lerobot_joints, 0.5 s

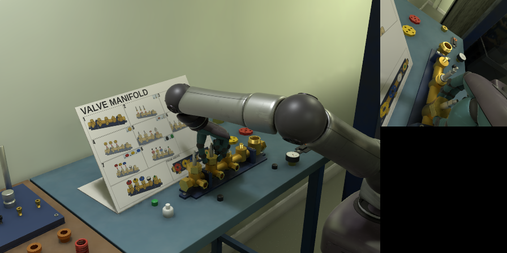R joints -70 57 -74 77 18 92 105, 501 159 84, 1 0 -100, -24 -97 -1, 28, tips 14 24 124, 24 67 125, 5 67 125, -10 43 56, -22 42 51. Torso joints 604. Base. Camera -216 966 632, 65 -65 -38, -71 -70 -1
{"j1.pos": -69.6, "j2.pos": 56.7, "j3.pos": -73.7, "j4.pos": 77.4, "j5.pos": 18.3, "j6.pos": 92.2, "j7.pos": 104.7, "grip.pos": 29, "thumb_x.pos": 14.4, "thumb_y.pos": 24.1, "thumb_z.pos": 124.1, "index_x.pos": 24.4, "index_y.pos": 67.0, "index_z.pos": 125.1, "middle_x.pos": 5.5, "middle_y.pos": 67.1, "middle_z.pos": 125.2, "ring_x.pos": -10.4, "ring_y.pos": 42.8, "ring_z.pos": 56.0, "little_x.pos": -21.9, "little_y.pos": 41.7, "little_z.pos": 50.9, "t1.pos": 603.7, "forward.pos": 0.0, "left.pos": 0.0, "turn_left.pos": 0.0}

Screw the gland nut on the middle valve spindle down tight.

{"j1.pos": -59.7, "j2.pos": 60.9, "j3.pos": -73.1, "j4.pos": 67.1, "j5.pos": 27.4, "j6.pos": 110.6, "j7.pos": 125.0, "grip.pos": 14, "thumb_x.pos": 18.1, "thumb_y.pos": 44.2, "thumb_z.pos": 119.0, "index_x.pos": 22.3, "index_y.pos": 55.5, "index_z.pos": 122.0, "middle_x.pos": 5.7, "middle_y.pos": 58.1, "middle_z.pos": 121.9, "ring_x.pos": -10.6, "ring_y.pos": 43.1, "ring_z.pos": 55.9, "little_x.pos": -21.5, "little_y.pos": 41.7, "little_z.pos": 50.8, "t1.pos": 603.8, "forward.pos": 0.1, "left.pos": 0.0, "turn_left.pos": 0.0}
